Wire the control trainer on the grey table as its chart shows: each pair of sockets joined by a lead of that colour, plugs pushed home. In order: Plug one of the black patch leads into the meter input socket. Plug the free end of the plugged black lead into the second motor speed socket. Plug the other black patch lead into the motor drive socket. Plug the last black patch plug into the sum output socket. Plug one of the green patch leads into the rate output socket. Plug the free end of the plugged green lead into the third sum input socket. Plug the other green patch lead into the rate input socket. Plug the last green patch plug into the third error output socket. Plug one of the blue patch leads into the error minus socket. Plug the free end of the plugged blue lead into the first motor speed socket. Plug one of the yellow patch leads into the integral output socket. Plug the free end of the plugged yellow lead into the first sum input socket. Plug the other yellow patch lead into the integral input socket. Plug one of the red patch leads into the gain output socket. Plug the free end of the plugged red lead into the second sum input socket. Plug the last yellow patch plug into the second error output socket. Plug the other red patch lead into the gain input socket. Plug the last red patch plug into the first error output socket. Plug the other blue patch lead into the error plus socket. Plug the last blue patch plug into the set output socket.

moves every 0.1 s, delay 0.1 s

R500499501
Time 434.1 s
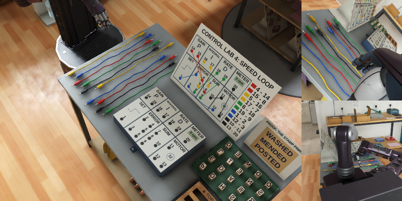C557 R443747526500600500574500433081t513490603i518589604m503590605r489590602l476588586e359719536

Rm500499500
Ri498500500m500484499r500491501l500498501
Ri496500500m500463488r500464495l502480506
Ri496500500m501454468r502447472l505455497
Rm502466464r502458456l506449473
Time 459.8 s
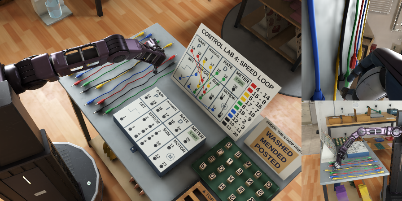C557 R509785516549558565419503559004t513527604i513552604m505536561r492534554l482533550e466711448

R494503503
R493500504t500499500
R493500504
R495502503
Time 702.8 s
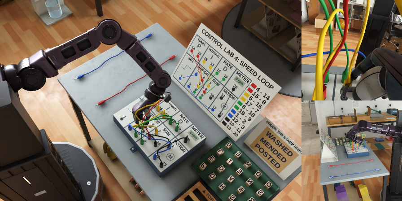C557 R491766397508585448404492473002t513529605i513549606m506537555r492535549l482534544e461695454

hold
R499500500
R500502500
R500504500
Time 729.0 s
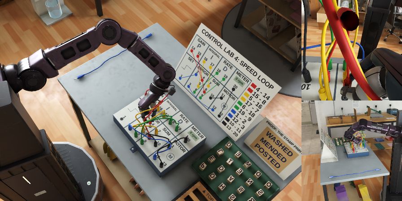C557 R498764402515584448404500473002t513529604i513550605m506537555r492536548l482535544e461692452

R499504500498500502500
R500504501498500502500
R500505501498500501500
R499506500
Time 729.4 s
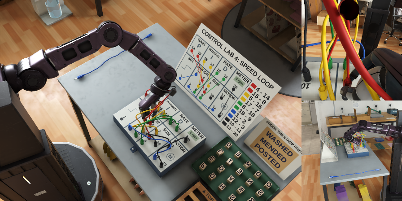C557 R498766402513583446404497473002t513529604i513550605m506537555r492536548l482535544e462695452

R498505500
R498504501
R499503501
Rt500506498m500500501r500499501
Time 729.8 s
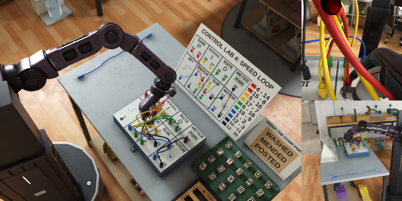C557 R498768402513583445404497473002t514529604i513550605m506537555r492536548l482535544e463697452

R499499500t500508497i501493498m500501500
Rm500500499r500500499l500500499
hold
Ri501492498m500500499
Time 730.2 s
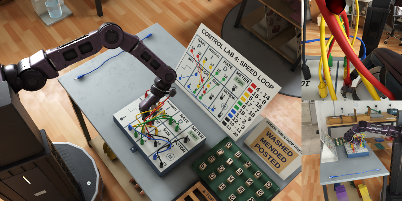C557 R498768402513583445404497473001t514530604i513550605m506537554r492535548l482535544e463696452

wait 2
R499500500502500501500t500507498
R500501500504500501500t500513496i502486495
R501502500505500501500t501517493i503482492
R501503500505500501500t501521491i504478490
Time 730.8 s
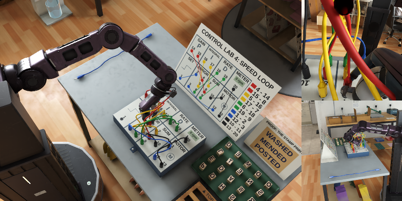C557 R498768402512584448404497473001t514530604i513550606m506537554r492535548l481535543e463696451

R502506501504500501500t502525488i505475487r500501499
R502509501t503528485i506472484m500500499
R503511501t504531482i506469481
R503511502501500500500t505534480i508466478
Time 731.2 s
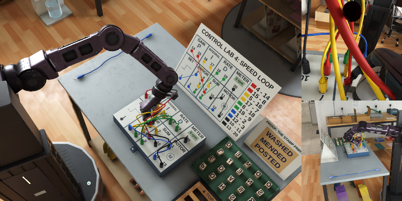C557 R499769402511587452404497473000t513531603i514549605m506538553r492536547l481535543e464698450

R503513502t505534479i508463475l500501499
R503514501
R503509501t504531480i509461474
Rt503528482i509459473
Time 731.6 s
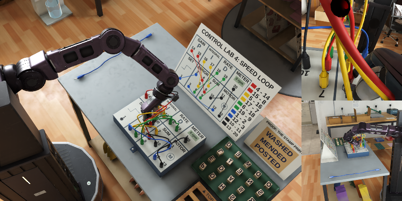C557 R500772403510587452404496473000t514536602i513553606m506537553r492536547l481535543e465701449

hold
R501504501
hold
R499502500t501515493i504476490
R496500499t499500500i500499500
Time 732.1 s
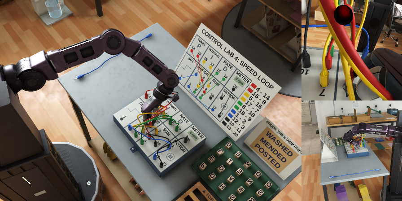C557 R500773403510587452404496473000t514536602i513554606m506537553r492536547l481536543e465702449

R495499499t500498500i500503500
R495499499t500497499i500505500
Rt500493500i500506500m500499502r500500501l500499502
Rt499491501i500502500m500500505r500500503
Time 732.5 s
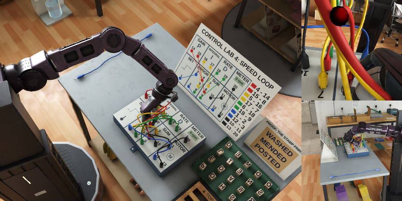C557 R499772402511588453404497473004t514530602i513557606m506537553r492536547l481536543e464700450

Rt498490502i499499500m500500506r500499504l501498504
Rt499495502i500498500m500500505r500497504l501499502
R499499501m500500502r500498505l501498503
R497494506501500499500m499500502l501499503
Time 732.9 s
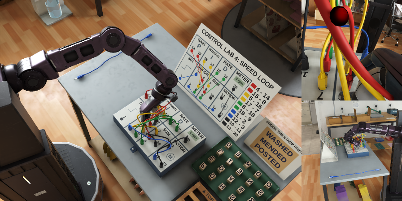C557 R499772402511587453404497473014t513521604i513558606m506537559r492534552l482534546e464699450

R492487514503501497500
R483481525506502495500m500500502r500500502
R473478534508505495500m500500502r500500501l500500501
R461482539511508497500
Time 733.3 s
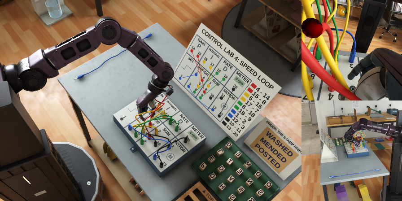C557 R493766412515590459403505476013t513521605i513558606m505537561r492534555l483533549e459686453

R452488540513511498500
R448495540515513498500
R449498541518514497500
R458498545521516495500
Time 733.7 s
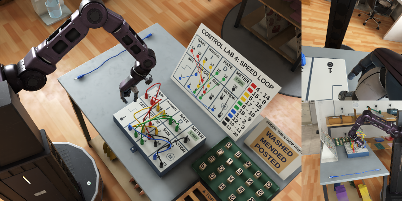C557 R476763427514595473401512491013t513521605i513558606m505537562r492534555l482532550e451673454

R470497549524518493500
R490495553525519492500
R508492555525518492500
R523490555525517493500e507496477
